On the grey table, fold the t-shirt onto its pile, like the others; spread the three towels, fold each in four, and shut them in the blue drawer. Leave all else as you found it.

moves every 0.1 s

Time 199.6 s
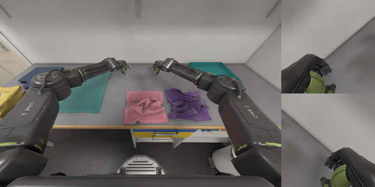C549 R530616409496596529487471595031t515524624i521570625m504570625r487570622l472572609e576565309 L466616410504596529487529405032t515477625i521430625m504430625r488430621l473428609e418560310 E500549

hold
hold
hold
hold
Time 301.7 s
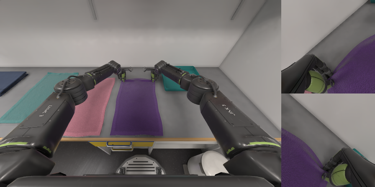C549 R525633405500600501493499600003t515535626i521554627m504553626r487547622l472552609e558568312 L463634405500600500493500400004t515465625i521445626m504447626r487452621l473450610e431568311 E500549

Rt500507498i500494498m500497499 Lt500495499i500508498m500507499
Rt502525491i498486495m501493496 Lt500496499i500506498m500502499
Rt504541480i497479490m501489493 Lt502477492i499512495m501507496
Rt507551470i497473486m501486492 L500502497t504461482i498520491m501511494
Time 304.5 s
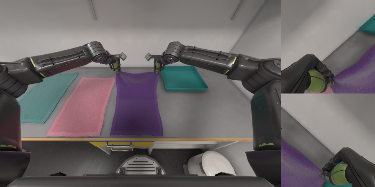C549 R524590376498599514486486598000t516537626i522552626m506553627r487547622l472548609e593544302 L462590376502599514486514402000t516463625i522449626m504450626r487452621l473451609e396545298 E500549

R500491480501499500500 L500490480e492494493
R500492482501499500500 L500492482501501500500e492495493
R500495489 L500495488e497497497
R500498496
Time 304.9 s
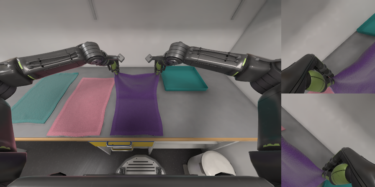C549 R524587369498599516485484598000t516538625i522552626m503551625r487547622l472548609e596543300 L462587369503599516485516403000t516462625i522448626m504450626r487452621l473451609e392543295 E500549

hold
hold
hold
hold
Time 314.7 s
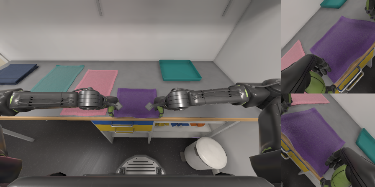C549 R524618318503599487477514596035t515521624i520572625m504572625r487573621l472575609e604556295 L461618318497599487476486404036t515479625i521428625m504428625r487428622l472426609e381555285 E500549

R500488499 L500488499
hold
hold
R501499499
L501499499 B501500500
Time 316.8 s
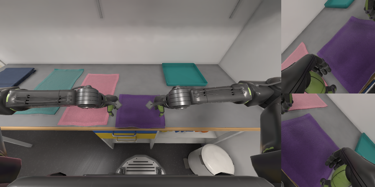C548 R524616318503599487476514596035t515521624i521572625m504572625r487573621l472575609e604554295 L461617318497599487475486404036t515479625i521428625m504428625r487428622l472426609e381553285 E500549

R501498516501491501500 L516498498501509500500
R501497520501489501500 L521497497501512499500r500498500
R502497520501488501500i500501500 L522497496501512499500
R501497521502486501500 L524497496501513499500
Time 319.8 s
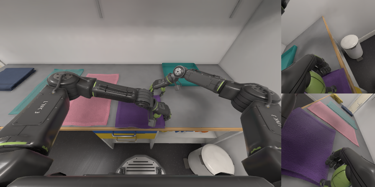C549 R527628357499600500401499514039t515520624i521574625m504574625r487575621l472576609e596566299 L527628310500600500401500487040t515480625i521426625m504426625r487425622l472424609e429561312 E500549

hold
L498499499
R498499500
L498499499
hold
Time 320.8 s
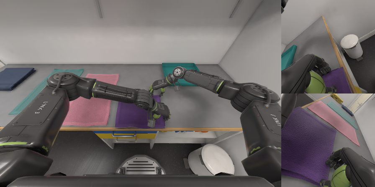C549 R526629357499600500401499514039t515520624i521574625m504574625r487575621l472576609e596566299 L526629310500600500401500487040t515480625i521426625m504426625r487425622l472424609e428562312 E500549

R498507499 L498508497
R498508499 L498508497
R498507499 L498508498e502502500
R498506499 L498507498
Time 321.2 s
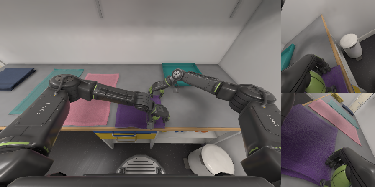C549 R526633357499600500401499514039t515519624i521574625m504574625r487575621l472576609e595568299 L526633310500600500401500487039t515480625i521426625m504426625r487425622l472424609e428564312 E500549

R498505499 L499506498
hold
Li501499500
R499504499
Ri500502500
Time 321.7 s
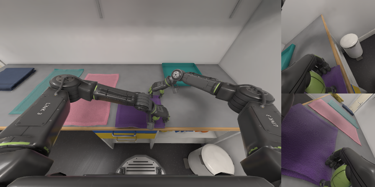C548 R526633358499600500401499514039t515519624i521573625m504573625r487575621l472576609e595568300 L526633310500600500401500487040t515480624i521426625m504426625r487426622l472424609e428564312 E500549

Rt500506500i500496500m500496500r500495500l500495500 Lt500495500i500504500m500504500r500505500l500506500
R497503499t500505500 L496503498
R495503499r500495500l500495500 L495503498m500505500r500505500
R495503499t500506500i500496500m500496500r500495500l500495500 L494503498t501494500i500505500m500505500r500506500l500505500
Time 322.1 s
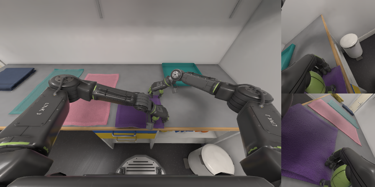C548 R525633358499600500401499514034t515520625i521569625m504569625r487569621l472571609e594568300 L525633310500600500401500487034t514477625i521429625m504429625r487431622l472430609e428564312 E500549

R495503499t500501500i500496501m500496501r500495500l500495500 L494503498i500505500r500506500l500505500
R494503499i500496501m500496501r500495500l500495500 L494503498t501495500i500505500m500505500r500506500l500505500
R493503499i500495500m500496500r500495500l500495500 L493503498t500495500i500506500m500505500r500506500l500505500
R493503499i500494500m500495500r500495500l500495500 L493503498t500495500i500506500m500505500r500506500l500505500
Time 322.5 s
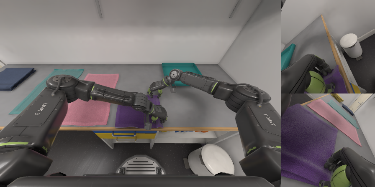C548 R523633358499600500401499514031t516516625i521561625m504563625r487563621l472565609e593568301 L523633310500600500401500487024t515472625i521433626m504433626r487438622l472436609e426564312 E500549

R494503499i500495500m500496500r500495500l500495500 L493503498t500495500i500507500m500506500r500506500l500505500
R495503499i500496500m500496500r500495500l501494500 Lt500495500i500508500m500506500r500507499l500505500
Ri500495500m500496500r500495500l501494500 L496504498t500495500i500508499m501506499r500507499l501505500
Ri500496500m500497501r500495500l500494500 Lt500495500i500509499m501506499r500507499l501505500
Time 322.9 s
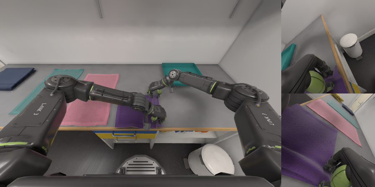C548 R521633358500600500401500514026t516515625i521555625m504557625r487557622l473558609e592568302 L522633310500600500401501487015t515468625i521439626m504438626r487444622l472442609e425564312 E500549

Ri500496500m500497501r500495500l500495500 Lt500494500i500509499m500506500r501506500l500505500
Ri500495500m500496501r500495500l500495500 Li500507499m500505500r501507499l500505500
Ri500495500m500495500r500495500l500494500 Lt500498499i500503499m500505500r501507499l500505500
Ri500494499m500494500r500495500 Lm500507499l500505500
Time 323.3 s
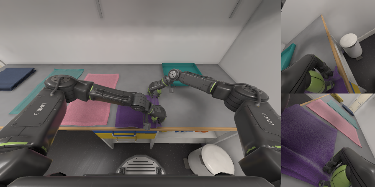C548 R521633358499600500401499514021t516516625i521552626m504554626r487551622l472551610e592568302 L522633310500600500401500487011t515467625i522442627m504443626r487448623l472449609e425564312 E500549

Ri500494498m500494499r500495500
Rm500494499 Lm500507499
Rt499518498i499494498m500497498 Lt502480494i499512496m501505497r500501499l501498500
Rt501535491i498486494m500493496 Lt504464484i498520491m501509494
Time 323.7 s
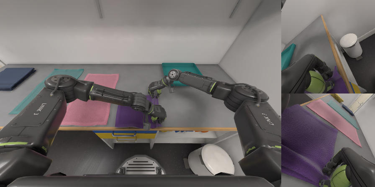C548 R521633358499600500401499514011t517522625i521547624m504549625r487547622l472549609e592568302 L522633310500600501401500487006t515466625i521445626m504446626r487449622l473450609e425564312 E500549

Rt504549480i497478488m501489493 L497504498t507453473i498527487m501513492r500501499
Rt504546478i497477487m501488494
Rt504543478m502490496 Lt508457475m501512494r501503499
Rt504543478 Lt507457475m502512494l500501500
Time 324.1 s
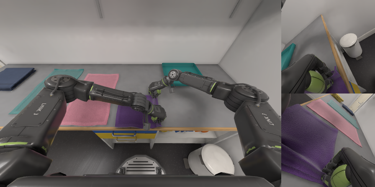C548 R521633358499600500401499514000t517531624i521546624m504544623r487547622l472549609e592568302 L522633310500600500401500487001t514462624i520446625m503446625r487449622l473449609e425564312 E500549

Rt504543477m501490495 Li499525488m502513494r501504499l500502500
R500501499t505544477 L498503498t507457474i499525487
R499496499 L497497498r501508496
R497490499 L496491497i498525487
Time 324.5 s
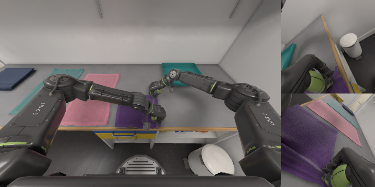C549 R521632358499600500401499514000t517532624i521547625m505544624r487547622l472549609e592568301 L522632309500600500401500487000t515462624i521447626m505446625r487452621l473451609e424563311 E500549

R495484499 L494485498
R494481499 L493481498
R492480499 L491480498
R490479499e495488505 L490480498
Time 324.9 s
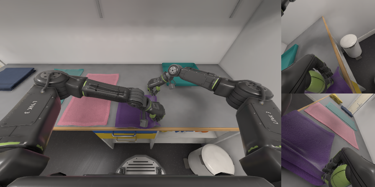C549 R518624358499600500401499514000t517532624i521547625m505544624r487547622l472549609e592565302 L519624309500600500401500487000t515461624i521447626m505446625r487453620l473451609e421559311 E500549

R487479499e493488506 L487479499
R484480499e492488506 L485480499
R482482499e489492507 L482482499
R481483499500500499500e488492507 L481484498500500499500
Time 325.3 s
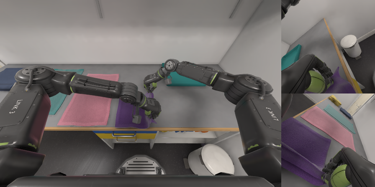C549 R512617358500600500401500514000t517532624i521547625m505544624r487546622l472549609e589560304 L512617309500600500401500487000t515461624i521447626m505446625r487454620l473451609e414553309 E500549

R480487499500500497500e485490508 L480487499500500497500
R479490499500500495500 L479490499500500495500m500514493
R479491500500500494500 L480491499500500494500
R480493499500500494500 L480494498500500495500r501503499e475500486
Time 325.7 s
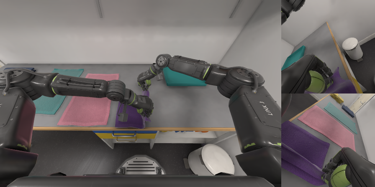C549 R503612358507600500401507514000t517532624i521547625m505544624r487546622l472549609e582555308 L504612309508600500401507487000t514461624i521446626m501447625r488455620l473451609e403552303 E500549

R482495499500500495500 L482495499500500495500i497526487e478500486
R485497499500500496500 L485497499500500496500e481502487
R492499499 L492499499r501503499e489502493
Lt507457474e497500499
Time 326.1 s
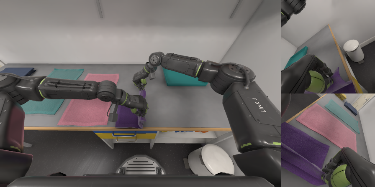C549 R498612358512599499402512514000t517532624i521547625m505544624r487547622l472549609e575553311 L499611309512599500402512487000t514461624i522447626m501447625r488455620l473451609e396552298 E500549

L501499499
hold
hold
hold
hold
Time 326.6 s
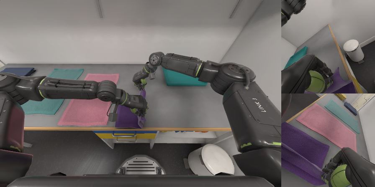C549 R498612358512599500402512514000t517532624i521547625m505544624r487546622l472549609e575553311 L498611309512599500402512487000t514461624i522447626m501447625r488455620l473451609e395552298 E500549

R493499499501500498500 L494500499500499498500
R487500499501500497500 L488500499500499497500
R482501498500500497500 L483502498500500497500
R481503499500500496500 L481504499501500496500
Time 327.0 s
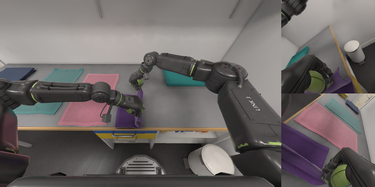C549 R492612358516599500402516514000t517532624i521547625m505544624r487546622l472549609e570552312 L493612309516599500402516486000t514461624i522447626m501447625r488455620l473451609e390554294 E500549

R481505499500500496500 L481505499501500496500
R482507499500500496500 L482507499500500496500
R483510499500500495500 L482511499500500496500
R483513499500500495500 L483514499500500495500
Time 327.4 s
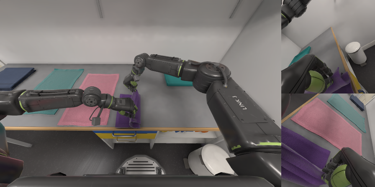C549 R484616358523597499404523514000t517532624i521547625m505544624r487546622l472549609e559553314 L485616309523597500404523487000t514461624i522447626m501447625r488456620l473451609e382557285 E500549

R485516499500500496500 L485516499500500495500
R488517499501500496500 L487517500500500496500
R492517499501500497500e482505499 L491517500500500498500e495508492
R494516499 L494516499500500499500e497506495
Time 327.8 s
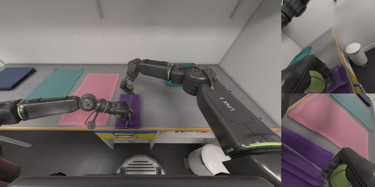C549 R480624358528596500405528515000t517532624i521547625m505544624r487546622l472549609e550556314 L480624309528596500405528487000t514461624i522447626m501447625r488456620l473451609e378562279 E500549

R496514499500500499500 L496514499500500499500
R498512499 L498512499
R499507499 L499507499
hold
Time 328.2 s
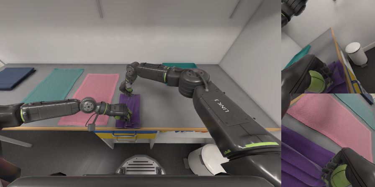C549 R478629358529596499405529515000t517532624i521547625m505544624r487546622l472549609e546559314 L479628309529596500405529487000t514461624i522447626m501447625r488456620l473451609e378565278 E500549

hold
hold
R502499499501500501500t504539480i497480489m500493495r500503500l500502500 L503500499500500501500t506462478i497522488m504511494r500499500l499498500
R503499499501500503500t501521492i500500499m499507499r500512501l498509501 L503500499500500502500t503482492i499506496m503500498r499488502l498491501
R504499500500500504500t499498500i500516502m499519502r499521501l499520501 L504500499500500504500t501508500i499488500m501487500r499478502l499479501
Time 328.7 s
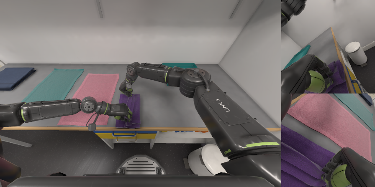C549 R478628358527596500405527515000t517533623i521549625m505547624r487550622l472552610e548559314 L479628310528596500405527487000t515460624i522446626m503445625r488453621l472448609e378564279 E500549

R504500499500499504500t498488501i500523500m499521501r500520500l500522500 L504500498500500504500t500518501i499483500m501486500r499475502l500481500
R503500499500500504500t497484502i499522499m500517500r501513499l502515499 L503499499500500504500t500521501i499483499m501484500r500484500l501487499
R503499499500500505500t498484501i499514499m500512500r501508499l501507499 L503499499500500505500t500519501i499486499m501487500r500491499l501492499
R502499499500500506500t499490500i500504500l501503499 L503499499500500506500t500507500i499490499m501491500
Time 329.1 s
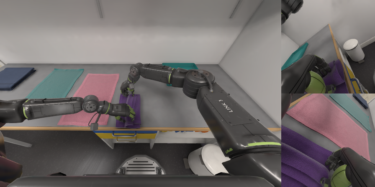C549 R479629358521598500403521514035t515522624i521574625m504569625r488570622l472573610e552560314 L480629309521598500403521487038t515479624i521427625m504427625r487429622l472428609e380562282 E500549

R502500499500500507500t499493499i500499500r500502500 L502500498500500507500t500499500i500499500m500499500
R499500499500500510500t499497500i500498500m500501500 L499500498500500509500i501503501m500503500
R496500499500500512500 L495500499500500511500i501505501e507488510
R492501499500500511500t500501500i500499500 L493500499500500511500
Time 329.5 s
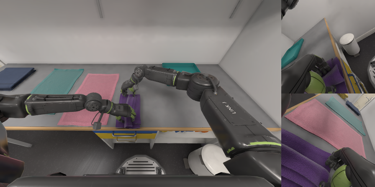C549 R478629358507600500401507514043t514515624i521573625m504572625r488572621l472574609e557565313 L478629309508600500401508487038t515479624i521426626m504427625r487427621l472426609e383559286 E500549

R489500499500500510500t501504500 L490500499500500510500
R486500499500500507500t501506500 L486500499500499507500i500502500m500501500
R483501499500500505500t501508500 L483500499500500505500m500502500
R479500498500500505500t501508500 L481500499500500505500
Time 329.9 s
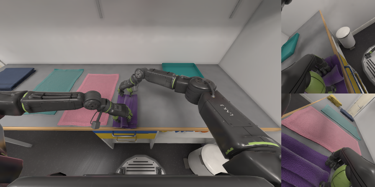C549 R471630358496600500401496514042t514515624i521572625m504572625r488572621l472574609e555569312 L472630309496600500401497486036t515479624i521428626m504427625r487427621l472425609e381556285 E500549

R479500498500500504500t501509500 L480500500500500505500i500502499
R481501498500500504500t501508500 L481500499500500504500m499501500
R482501499500500504500t502508500 L483500499500500504500
R486501499500500504500e488504499 L486500499500500504500
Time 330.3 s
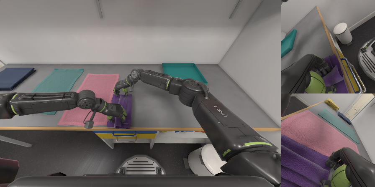C549 R463629358490600500402491515037t515520625i521572625m504572625r488572621l472574609e549571312 L463630309490600500401490486036t515479624i521429625m504428625r487427621l472425609e378555281 E500549

R489501498500500504500t501507499e493503499 L490499500500500504500
R493498498t501506499 L494497500500500502500
R495495498500499500500 L497494499500500500500
R496488498500499499500 L498487499500500498500i499500500
